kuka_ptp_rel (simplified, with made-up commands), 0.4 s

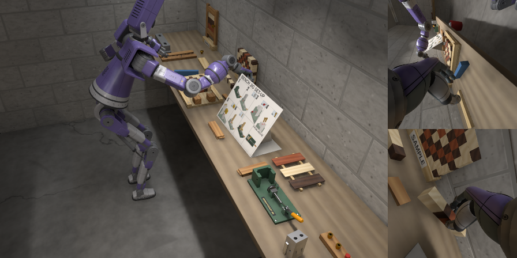R joints 85 30 -35 75 24 -74 -10, 706 -289 949, 18 -47 -87, 93 36 0, 21, tips 15 26 124, 24 62 126, 6 63 125, -10 43 55. L joints -14 41 55 126 108 -70 -116, 349 369 944, 79 0 -62, 0 100 0, 44, tips 15 -17 124, 24 -76 125, 6 -76 126, -10 -40 66. Torso joints 404. Base. Camera -227 -1903 1966, 27 76 -59, 94 -33 0

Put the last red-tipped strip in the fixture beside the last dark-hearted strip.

R: PTP_REL {A1 -7.53, A2 7.65, A3 3.09, A4 19.05, A5 12.56, A6 -2.62, A7 -7.24}
R: GRIP(6.4)
L: GRIP(43.0)
